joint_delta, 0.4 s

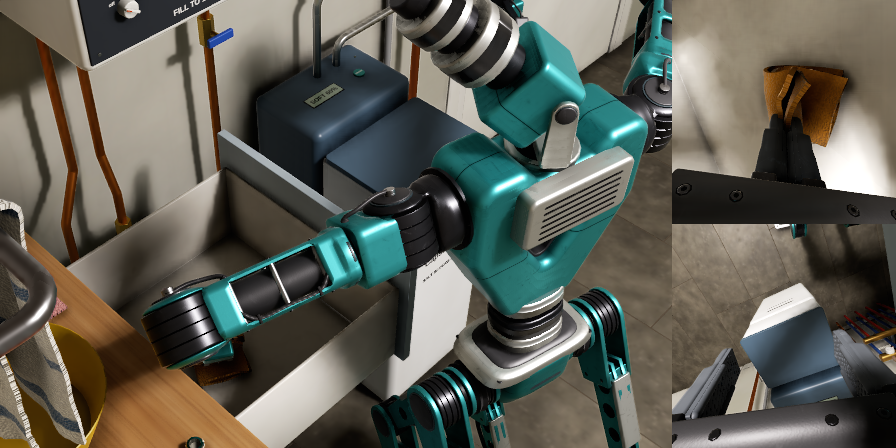R joints 103 52 -84 117 -76 101 -113, 380 -195 1018, 0 0 -100, 0 100 0, 94. L joints 63 89 -116 114 33 -20 135, 325 394 699, 44 -14 -89, -84 27 -46, 5. Torso joints 152. Camera -669 788 2041, 59 -38 -71, -54 -84 0

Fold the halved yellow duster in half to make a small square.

L491500496494461518534501
